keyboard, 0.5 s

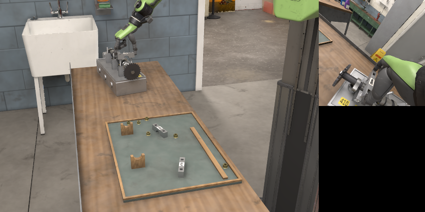R -164 524 1672, 1 100 1, -92 1 -38, 52, tips 15 0 125, 15 90 126, 7 45 62, -10 43 56. Base. Camera 1562, -1 43 90, 100 1 0

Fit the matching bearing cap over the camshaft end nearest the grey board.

> a1 f7 w1 x15
